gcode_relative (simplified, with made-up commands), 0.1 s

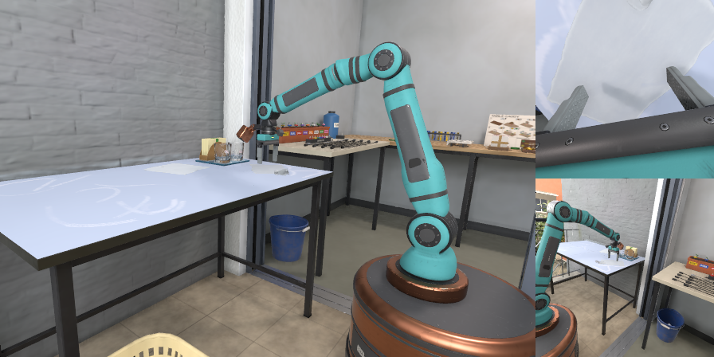R 782 -96 792, -1 -1 -100, 13 99 -1, 105. Base. Camera 30 1199 1015, 49 -85 -20, -86 -51 4

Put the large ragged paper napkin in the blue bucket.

G91 G1 X-0.6 Y0.0 Z-7.0
